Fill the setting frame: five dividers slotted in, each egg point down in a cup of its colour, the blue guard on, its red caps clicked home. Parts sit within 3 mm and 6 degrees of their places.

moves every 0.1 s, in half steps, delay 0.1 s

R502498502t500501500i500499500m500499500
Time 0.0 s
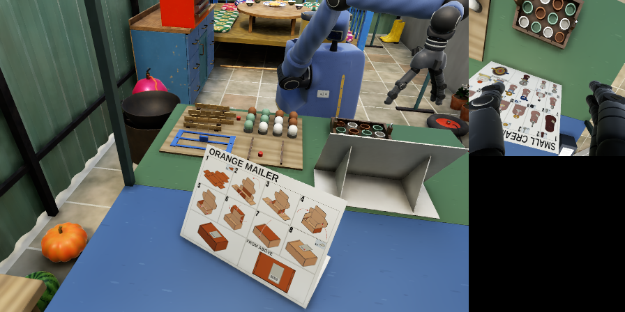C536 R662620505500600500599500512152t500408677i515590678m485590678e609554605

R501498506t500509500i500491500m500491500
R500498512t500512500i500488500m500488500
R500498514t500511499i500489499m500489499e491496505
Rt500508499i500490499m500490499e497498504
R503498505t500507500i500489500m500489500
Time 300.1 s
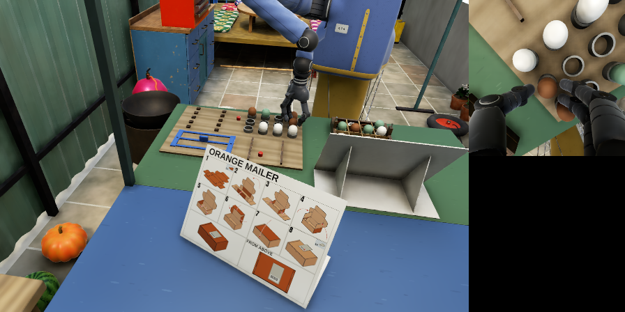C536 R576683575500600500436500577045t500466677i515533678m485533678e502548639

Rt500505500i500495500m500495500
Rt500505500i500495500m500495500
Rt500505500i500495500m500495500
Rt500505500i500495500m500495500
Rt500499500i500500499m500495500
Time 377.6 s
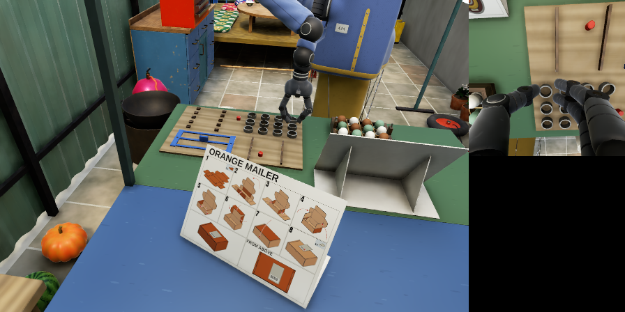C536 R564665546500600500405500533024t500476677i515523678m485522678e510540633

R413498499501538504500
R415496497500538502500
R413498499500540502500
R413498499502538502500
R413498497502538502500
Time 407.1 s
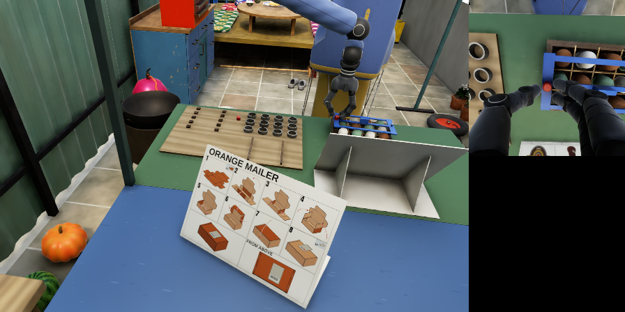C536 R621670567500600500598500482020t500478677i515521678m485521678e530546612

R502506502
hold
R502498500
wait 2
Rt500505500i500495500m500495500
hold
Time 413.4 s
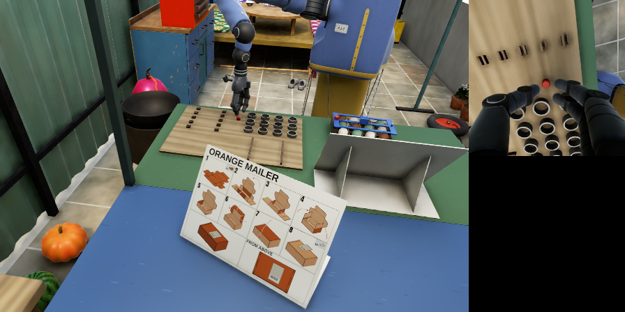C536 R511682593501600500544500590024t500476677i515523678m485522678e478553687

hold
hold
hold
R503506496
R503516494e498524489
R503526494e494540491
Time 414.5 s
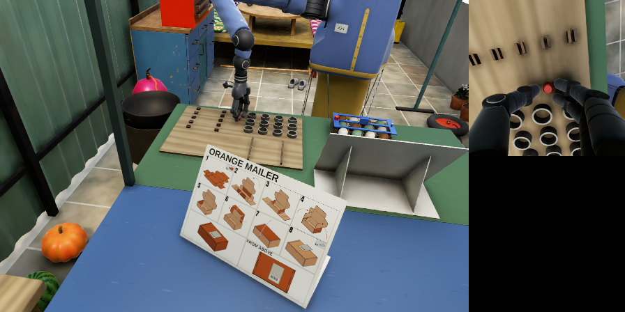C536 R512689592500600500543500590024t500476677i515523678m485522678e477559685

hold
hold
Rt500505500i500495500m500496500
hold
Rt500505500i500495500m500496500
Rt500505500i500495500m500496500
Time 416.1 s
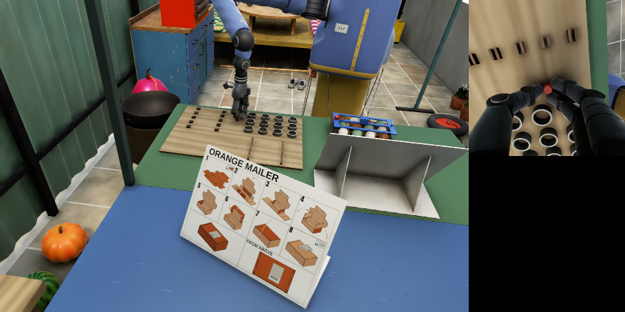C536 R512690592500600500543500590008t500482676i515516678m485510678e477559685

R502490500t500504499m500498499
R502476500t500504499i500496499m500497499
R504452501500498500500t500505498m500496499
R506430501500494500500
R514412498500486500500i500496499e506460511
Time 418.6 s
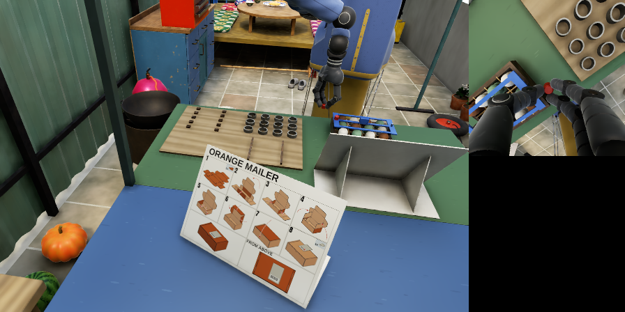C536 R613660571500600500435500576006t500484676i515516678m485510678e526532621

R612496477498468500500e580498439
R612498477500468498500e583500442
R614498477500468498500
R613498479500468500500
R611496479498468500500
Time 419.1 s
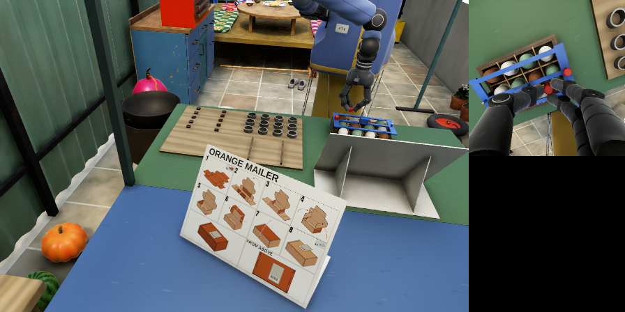C536 R639660566500600500417500556006t500484676i515516678m485510678e545531608

R612496477498468500500
R611498479498468498500e596498460
R609500481500468498500e596498464
R603500480498470500500
R591504481498476500500
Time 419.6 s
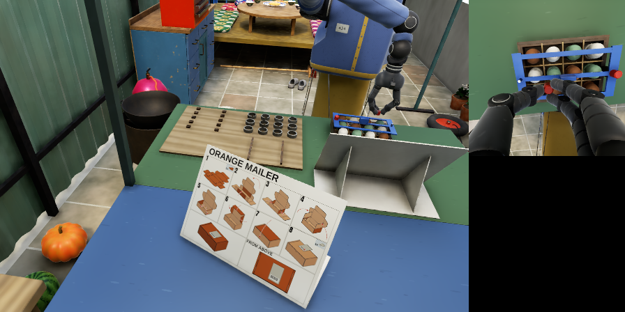C536 R670660560500600500404500528006t500484676i515516678m485510678e576530596

R573506487498482500500
R550510491500488498500
R527514497
R510512500
hold
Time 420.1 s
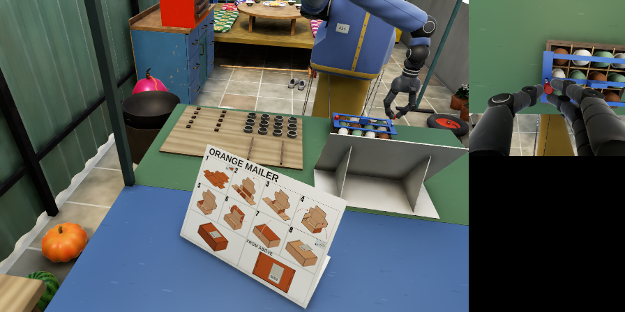C536 R681663558500600500402500518006t500484676i515516678m485510678e587533592

R502498502498500500500
hold
hold
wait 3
R502508498
R503516496
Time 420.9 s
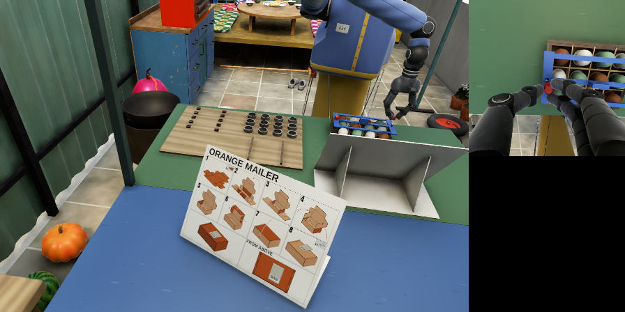C536 R681663558500600500402500518006t500484676i515516678m485510678e587533592

R505520495
R503516496
R502512498
R500508500
R502508500
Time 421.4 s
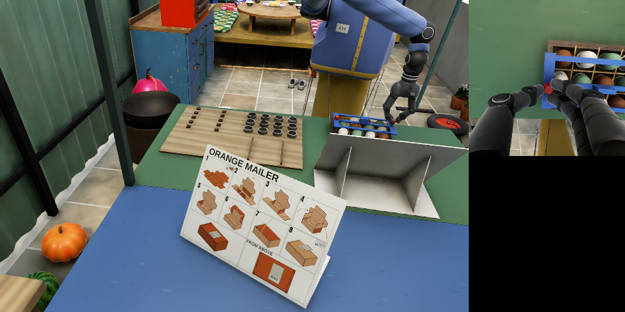C536 R682668557500600500402500518006t500484676i515516678m485510678e588536590

R502510502
R502510502
R502508502
hold
hold
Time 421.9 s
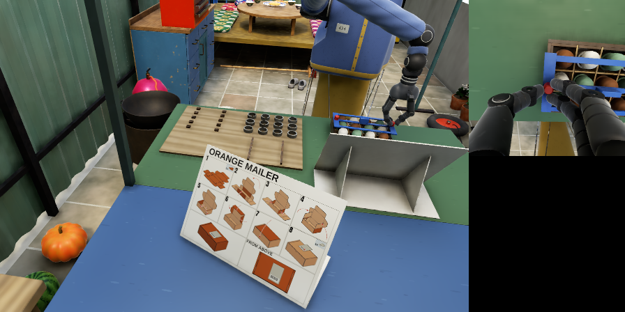C536 R682670557500600500402500518006t500484676i515516678m485510678e588538590

hold
Rt500502499i500497499m500499500
Rt500499500i500499500m500499500
Rt500499500i500502500m500502500
Rt500498500i500503500m500503500
Rt500497500i500504500m500505500
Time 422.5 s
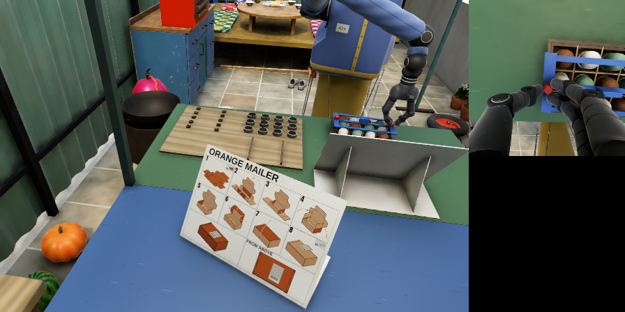C536 R682671557500600500402500518009t500482676i515517678m485511678e588538590

Rt500496500i500504500
Rt500498500i500504500m500504500
Rt500499500i500501500m500506500
hold
Rm500504500
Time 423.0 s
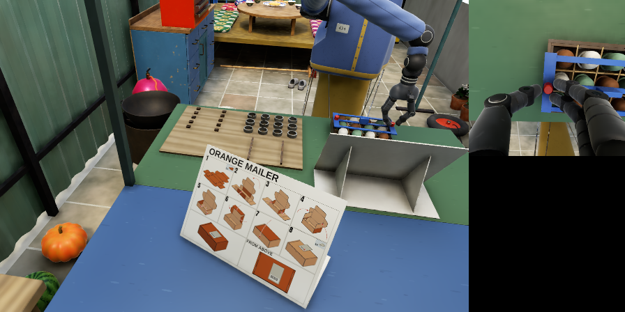C536 R682671557500600500402500518017t500479676i515521678m485516678e588538590

R500496500t500499500
R500490500
R500484502
R497480504
R491482505
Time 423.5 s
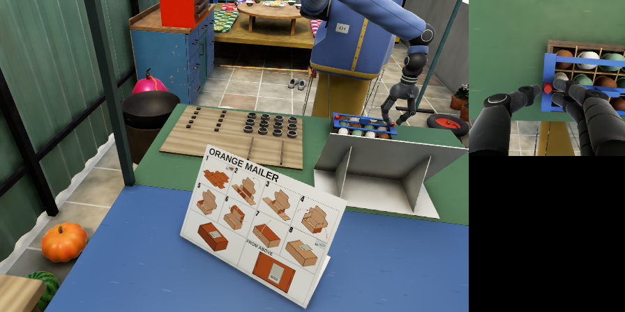C536 R682669556500600499402501518020t500478676i515521678m485520678e588537590

R485486503
R481490505
R479492506
R483496505
R489502504
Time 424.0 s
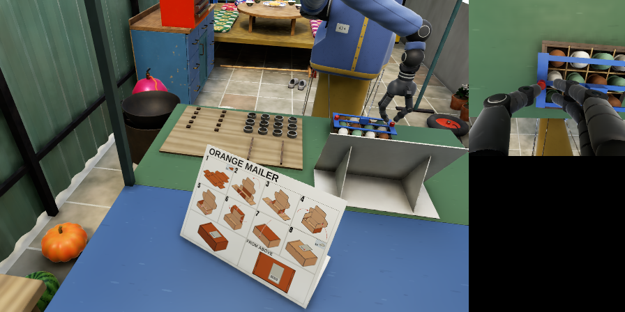C536 R677666557501600499402501518020t500478676i515521678m485520678e583534592

R495506503
R500510502
R502512500
R502516502
R500522502
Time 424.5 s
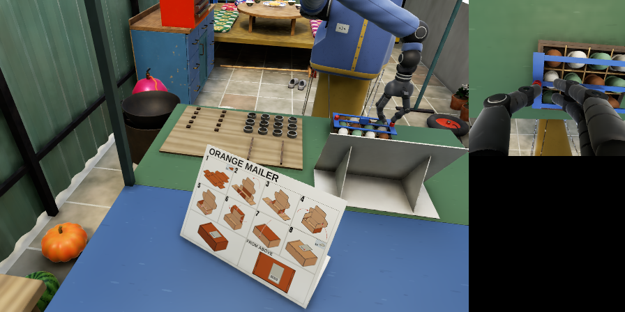C536 R676667558501600499402501518019t500479676i515521678m485520678e582535592

R500528502
R500528502t500498502
Rt500497503
R497520504t500496504
R497510504t500495504
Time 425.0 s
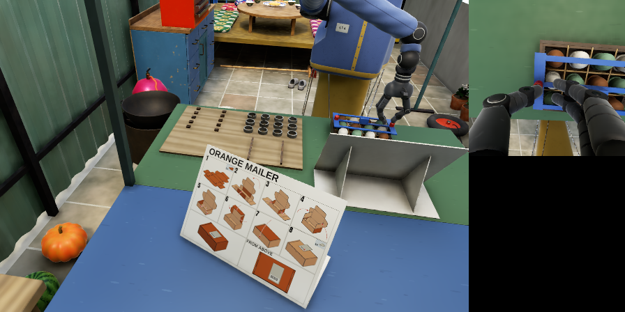C536 R677668557503600499402503518017t500481674i515521678m485520678e581537592

R497502504t500494504
R499494504t500495504
R506490501t500495503
R516490499e527490499
R525494498t500501499
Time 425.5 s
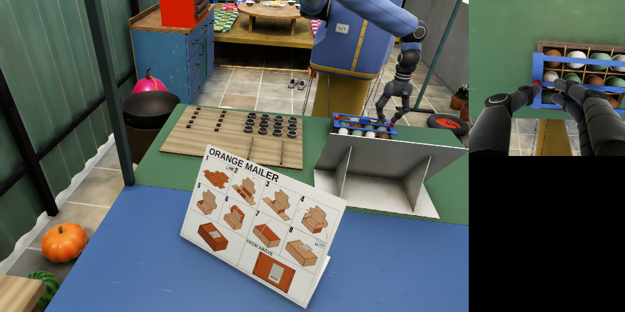C536 R676667557501600500402501518023t500475679i515521678m485520678e583535592

R527502499t500503498
R523508498t500503498
R516514499
R511516498
R506516499
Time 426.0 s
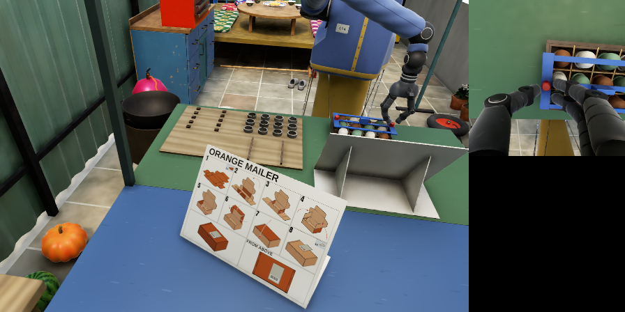C536 R681669557500600500402500518020t500478677i515521678m485520678e588537590

R502512500
R502506502
R502502502
hold
hold
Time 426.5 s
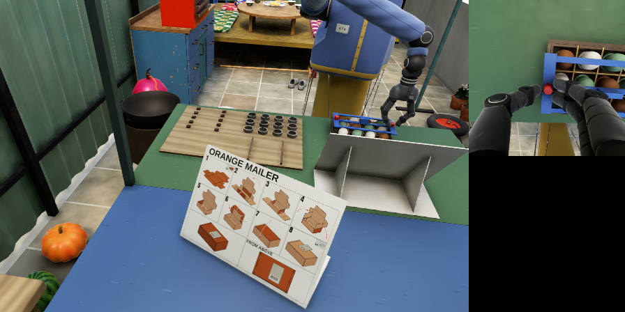C536 R682671556500600500402500518020t500478677i515521678m485520678e589538590

hold
Rt500506500i500495500m500495500
hold
Rt500506500i500495500
Rt500501500i500495500m500495500
Ri500495500m500495500
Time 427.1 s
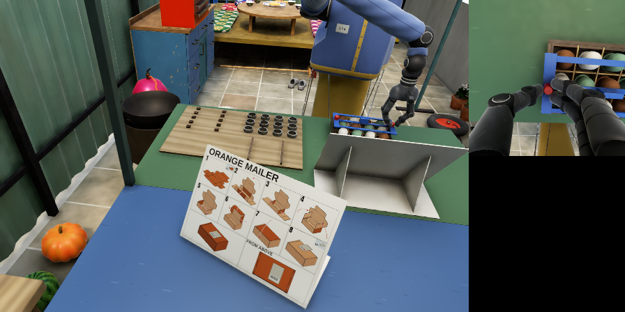C536 R682671556500600500402501518011t500483677i515516678m485516678e589538590

Ri500499500m500495500
Ri500501499m500495500
Rt500504498i500497499m500499499
Rt500507497i500494498m500498498
Rt500508497m500497498
Rt500507498
R502496502m500496499
R500494502
R500494502
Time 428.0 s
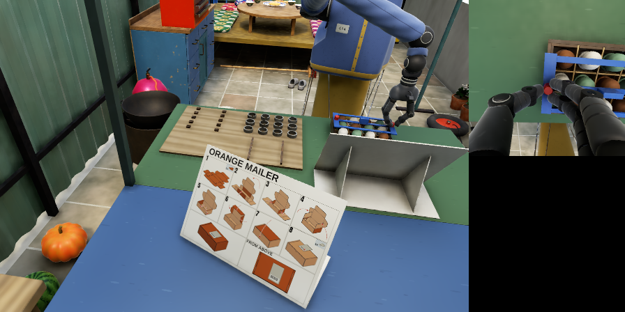C536 R682671556500600500402500518007t500483677i515514678m485512678e589538590

R502494502t500507497i500494498
R502494502t500508497m500495498
Ri500493498
Rt500509497
hold
Ri500493497
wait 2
R500496502t500504498i500496499m500497499
R500498502t500501500i500500501m500499500
Rt500499500i500502500m500502500
R502494502t500497500i500503500m500503500
R502482502t500496499i500504499m500504499
R502468502t500493499i500508499m500509499
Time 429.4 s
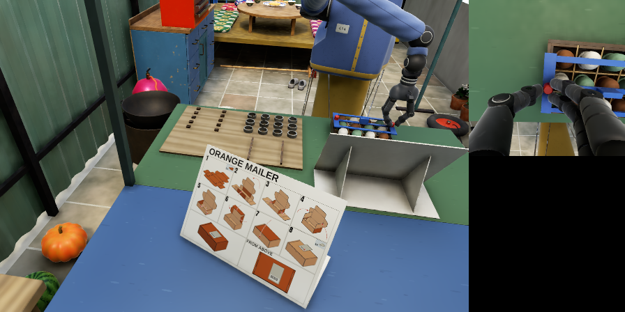C536 R682671556500600500402501518011t500481678i515516679m485513678e588538590

R502448502t500486499i500515499m500516500
R500430502t500480500i500521500m500523501
R500418500i500518500m500519501
R502416502
R502426502
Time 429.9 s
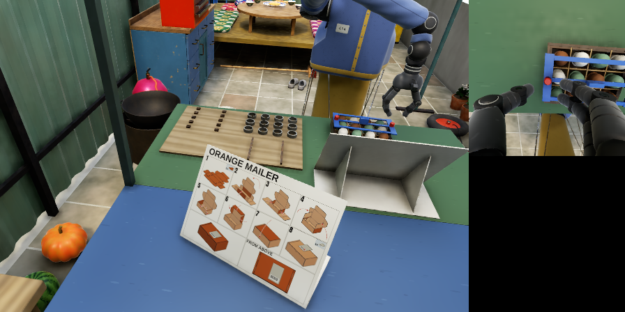C536 R682657556501600499402501518051t500462677i515536678m485535678e587529594

R502442502
R502462500
R502476500
R502486500
R502494502
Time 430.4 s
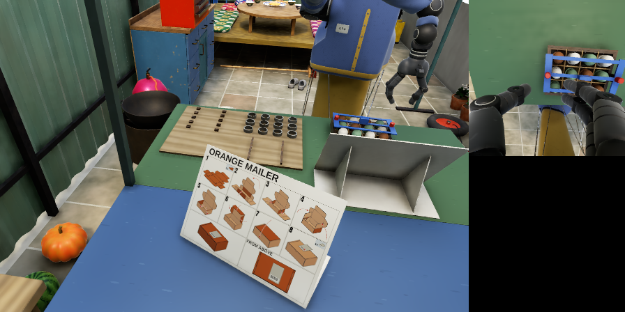C536 R682643557500600499402501518059t500459677i515541678m485540678e586521598

Re504496501
hold
hold
hold
hold
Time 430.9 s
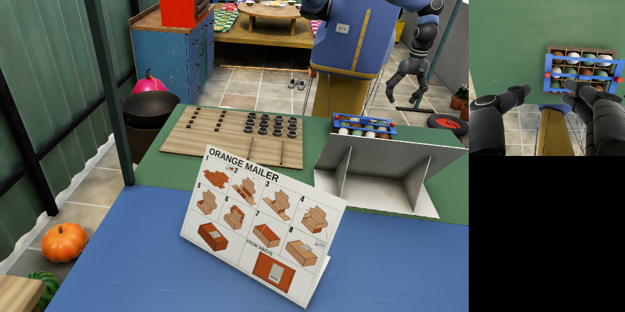C536 R682643557500600500402500518059t500459677i515541678m485540678e586520598

hold
hold
hold
hold
hold
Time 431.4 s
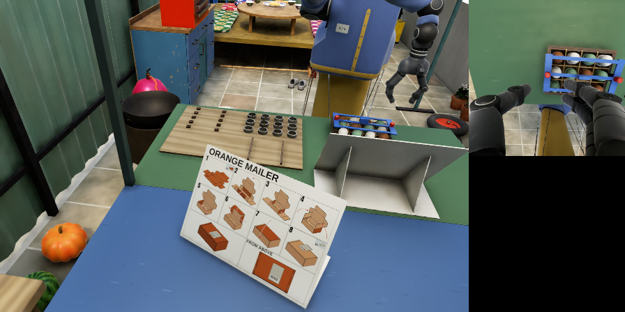C536 R682643557500600500402500518059t500459677i515541678m485540678e586520598

hold
hold
hold
hold
hold
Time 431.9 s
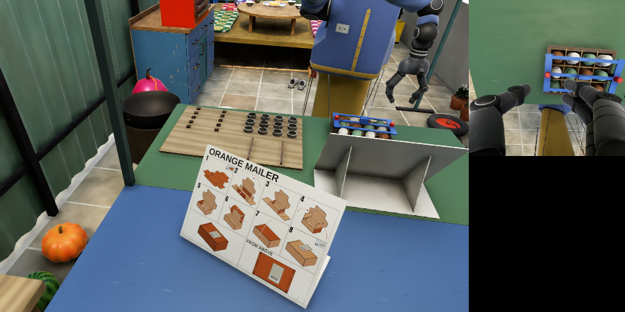C536 R682643557500600500402500518059t500459677i515541678m485540678e586520598

done
